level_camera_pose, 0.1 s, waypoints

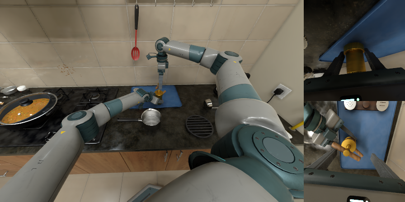R 63 424 652, 0 100 1, 6 -1 100, 120. L 53 577 625, 45 68 58, -79 0 61, 72. Head -33 43. Camera 607, 0 69 73, 100 0 0
R516606413500600501506499600120 L513644406545568558421500561072 E500500

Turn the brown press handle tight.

R502606425500600500489500599120 L513644406545568558421500561061 E504500
